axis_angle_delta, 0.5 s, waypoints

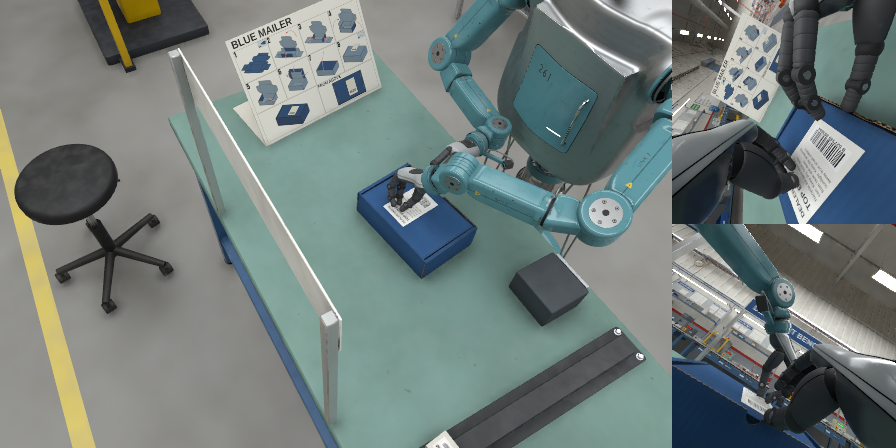R 418 -12 108, 81 21 -55, 57 -4 82, 26, tips 15 22 125, 21 63 126, 4 63 125. L 525 -6 94, 31 3 -95, -11 99 -1, 5, tips 15 -37 125, 21 -56 125, 4 -57 125. Base. Camera 1032 591 1135, -27 -49 -83, -88 48 0

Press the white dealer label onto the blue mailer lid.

right position: -1.5 -1.1 0.4; rotation: -0.15 0.66 0.74 7.3; gripper: 1.1; thumb: 0.0 1.1 -0.1; index: 0.0 -0.6 0.0; middle: 0.0 -0.4 0.1
left position: 0.0 0.1 -0.2; rotation: 0.85 0.52 0.07 0.5; gripper: 0.7; thumb: 0.0 0.0 -0.1; index: 0.0 -0.3 0.1; middle: 0.0 0.0 0.0
base: 0.0 0.0 0.0
